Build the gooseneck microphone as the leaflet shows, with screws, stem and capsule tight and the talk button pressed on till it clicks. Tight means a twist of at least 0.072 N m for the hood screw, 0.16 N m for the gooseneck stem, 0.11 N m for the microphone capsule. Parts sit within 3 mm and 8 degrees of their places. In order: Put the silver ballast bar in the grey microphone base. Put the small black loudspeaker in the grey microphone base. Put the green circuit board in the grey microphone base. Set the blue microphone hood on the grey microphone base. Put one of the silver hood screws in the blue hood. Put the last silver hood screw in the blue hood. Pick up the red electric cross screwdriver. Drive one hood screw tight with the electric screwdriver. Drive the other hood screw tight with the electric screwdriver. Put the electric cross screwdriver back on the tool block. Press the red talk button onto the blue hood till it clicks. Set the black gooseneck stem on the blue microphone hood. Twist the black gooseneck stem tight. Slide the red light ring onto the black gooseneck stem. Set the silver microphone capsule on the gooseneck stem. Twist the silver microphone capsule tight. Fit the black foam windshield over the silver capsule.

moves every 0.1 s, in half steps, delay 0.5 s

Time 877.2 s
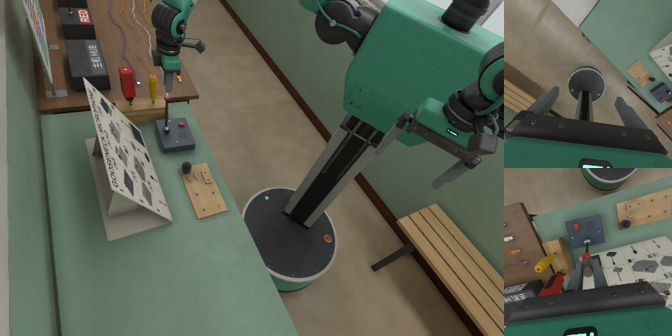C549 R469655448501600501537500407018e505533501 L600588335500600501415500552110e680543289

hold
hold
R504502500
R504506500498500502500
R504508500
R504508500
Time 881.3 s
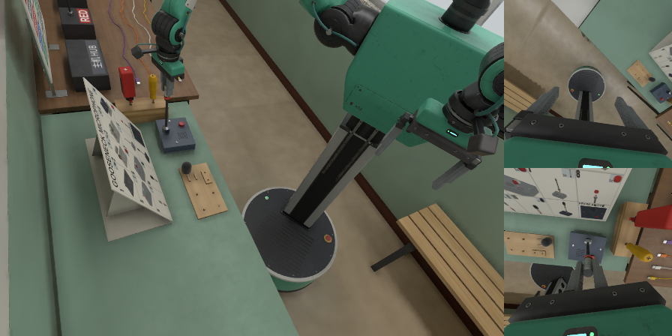C549 R469660448500600501446499584018e501525485 L600588335500600501415500552110e680543289

R506500500500596500500
R506502500500596500500
R506500500500594500500
R506500500498594500500
R506500500498594500500
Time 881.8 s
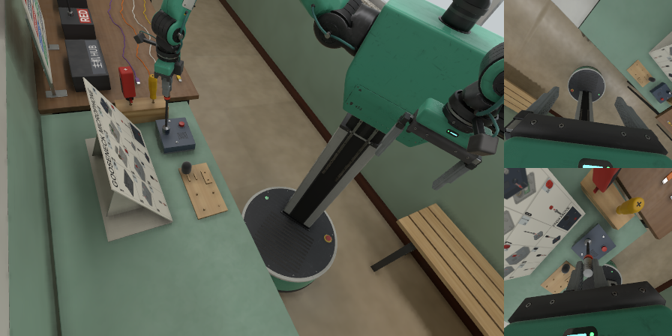C549 R469660448500600501521499598018e500521477 L600588335500600501415500552110e680543289

R506500500500586500500
R506500500500552500500
hold
R506500500500504500500
hold
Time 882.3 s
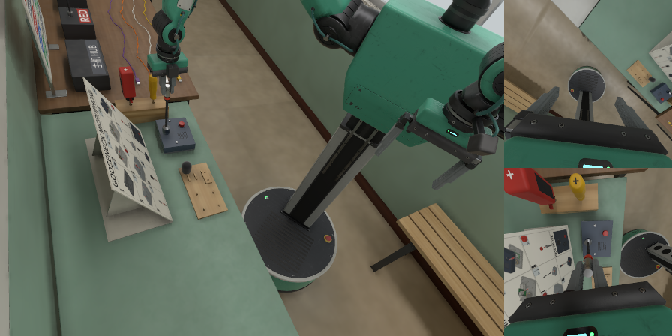C549 R469660448500600501589500546018e499518465 L600588335500600501415500552110e680543289

hold
R504498500
hold
hold
hold
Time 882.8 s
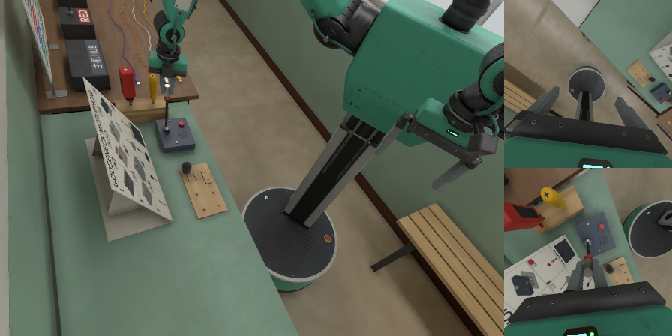C549 R469660448500600501599500516018e499517459 L600588335500600501415500552110e680543289

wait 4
R504498500500488500512
R506498500500470500500
R504498500498434500500
R502496500500400500500
R502496502500386500500
R502496502500384502500
R502498502500382502500
R502498500500382500500
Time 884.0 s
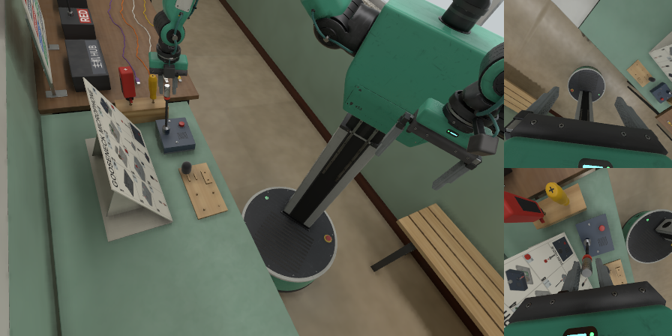C549 R470660448500600500592500540030e499517463 L600588335500600501415500552110e680543289

R502498500500382500500
R502498502500382500500
R502498502500382500500
R504498500500382502500
R504496500500382502500
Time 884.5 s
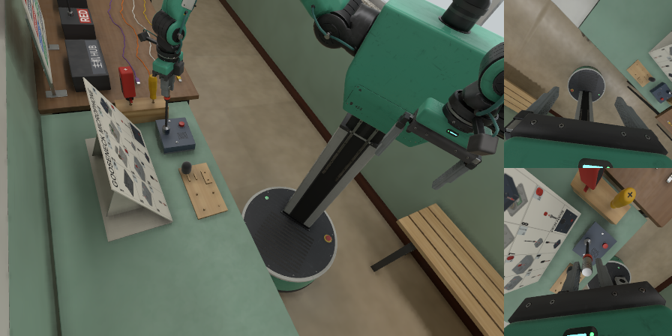C549 R470660448500600500507500600030e500521477 L600588335500600501415500552110e680543289

R502496500500382500500
R504498500500382500500
R502498502500382500500
R504498502500382500500
R502498500500382500500
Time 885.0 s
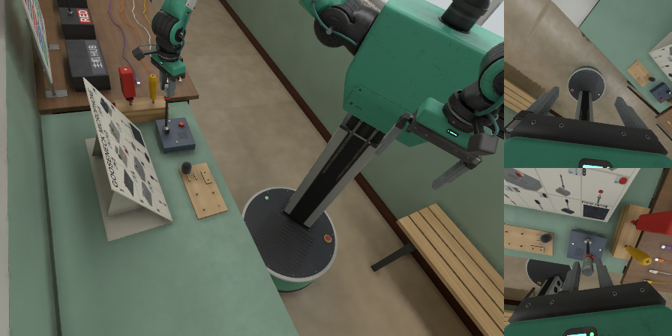C549 R470660448500600501414500550030e502528490 L600588335500600501415500552110e680543289

R504498500500382500500
R504498500500382500500
R502496500500382500500
R502498502500382500500
R502498502500382500500
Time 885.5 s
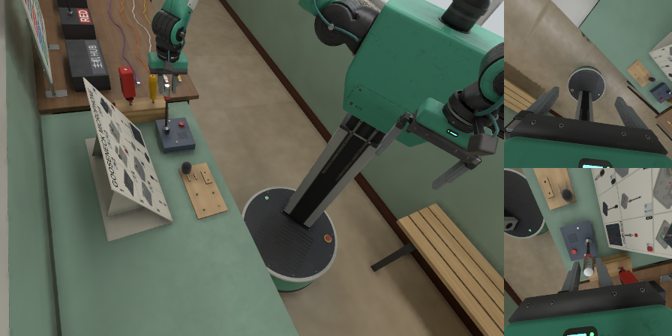C549 R470660448500600500416500445030e503533498 L600588335500600501415500552110e680543289

R504498500500390500500
R504498500500430500500
hold
hold
hold
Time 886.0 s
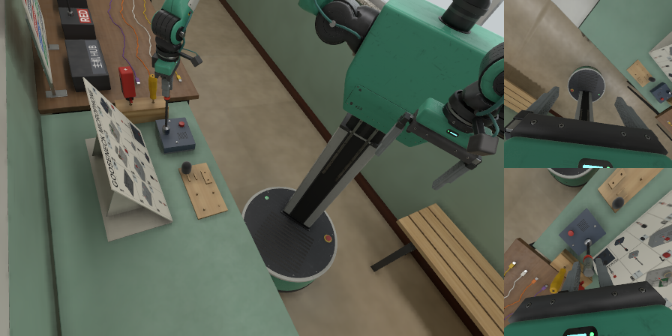C549 R470660448500600500500500400030e504536501 L600588335500600501415500552110e680543289

R502496502500500502470
hold
hold
hold
R502498500500506500500
R502498500500518500500
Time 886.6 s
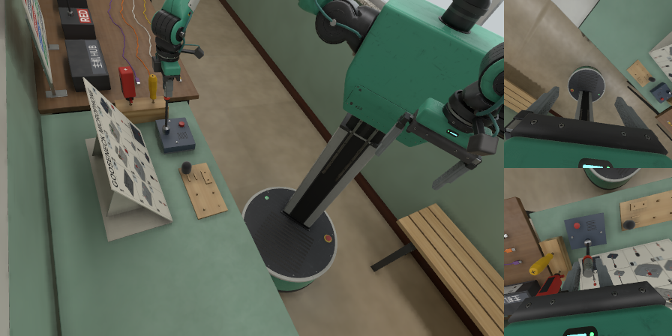C549 R470660448501600500541500409030e504537502 L600588335500600501415500552110e680543289

R504498502500540500500
R504498502500568500500
R502498502500588500500
R502498500500594500500
R502498502500594500500
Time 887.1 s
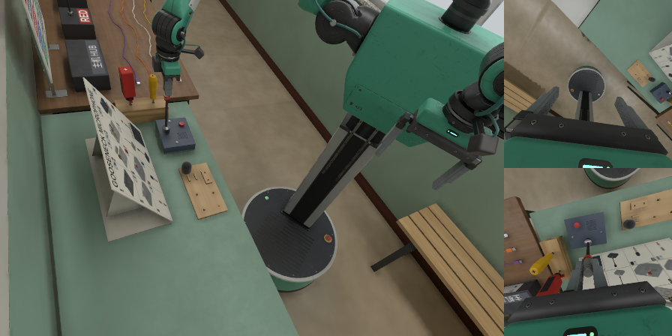C549 R470660448500600500539500408018e504537502 L600588335500600501415500552110e680543289

R502498502500594500500
R504498500500594500500
R504498502500594500500
R504498502500594500500
R504498502500596500500
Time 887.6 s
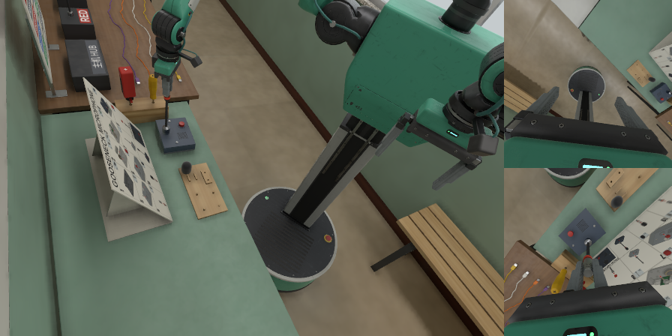C549 R470660448500600501477501403018e503536501 L600588335500600501415500552110e680543289

R504496500500596500500
R504496500500594500500
R504496500500594500500
R504496500500594500500
R504496502500594500500
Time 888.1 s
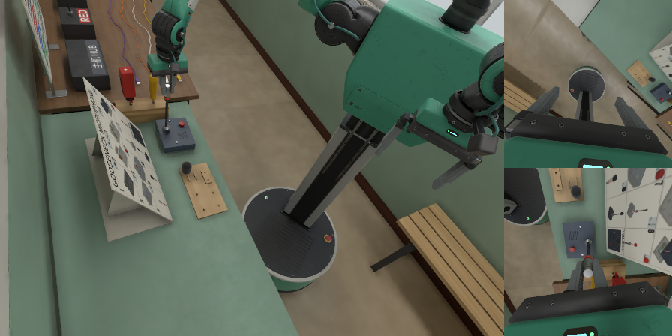C549 R469660448500600500410500455018e503534498 L600588335500600501415500552110e680543289

R504496500500594500500
R504496500500594500500
R504496500500594500500
R504496500500594500500
R504496500500596500500
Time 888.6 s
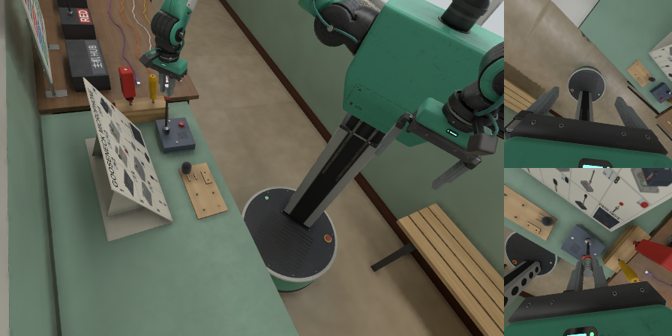C549 R469660448500600501413500549018e502530493 L600588335500600501415500552110e680543289

R504496500500594500500
R504496498500594500500
R504496498500594500500
R502496498500594500500
R502496498500594500500
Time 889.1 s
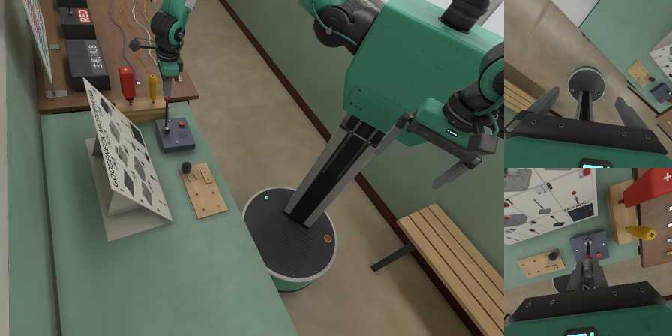C549 R469660448500600500482500598018e501526486 L600588335500600501415500552110e680543289

R502496498500594500500
R502496498500594500500
R502496498500590500500
R502496498500558500500
R502496498500522500500
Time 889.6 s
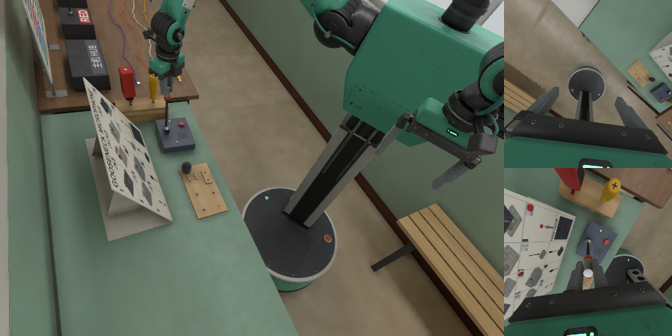C549 R469660448500600500565499576018e499521475 L600588335500600501415500552110e680543289

hold
hold
R502496498500488500512
R502496498500470500500
R502496500500434500500
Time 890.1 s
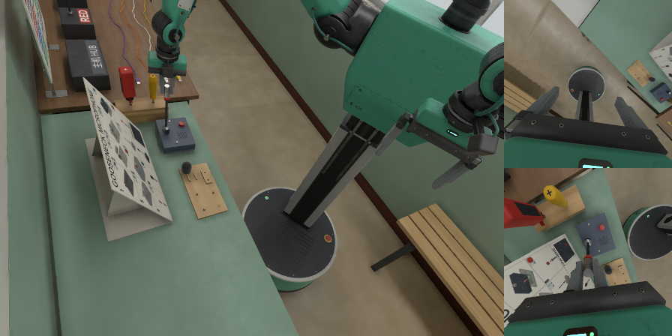C549 R469660448500600501598500518018e499518466 L600588335500600501415500552110e680543289

R502498502500400500500
R502498502500384500500
R502498502500382502500
R502496502500382502500
R504496500500382500500
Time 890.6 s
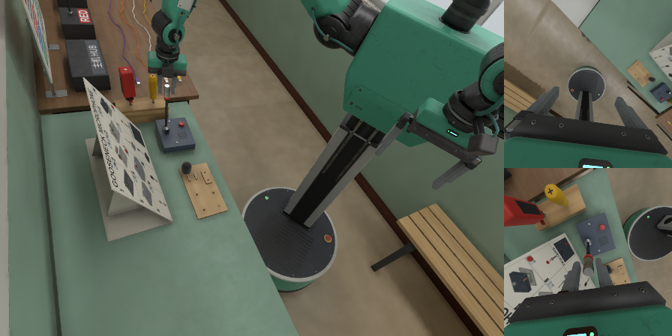C549 R469660448500600501597500525030e499518467 L600588335500600501415500552110e680543289

R504498500500382500500
R502498502500382500500
R502498502500382500500
R502498500500382502500
R504498500500382502500
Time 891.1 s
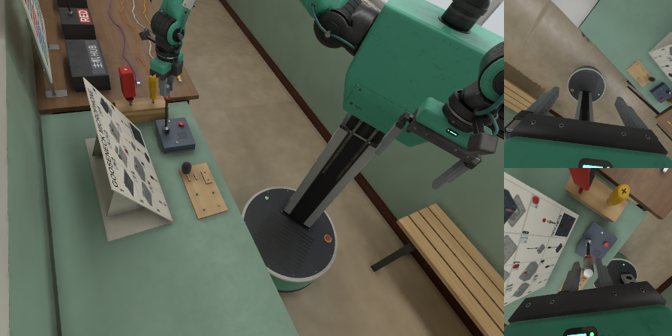C549 R469660448500600500518500598030e500524484 L600588335500600501415500552110e680543289

R504496500500382500500
R502498500500382500500
R502498502500382500500
R504498502500382500500
R502498502502382500500
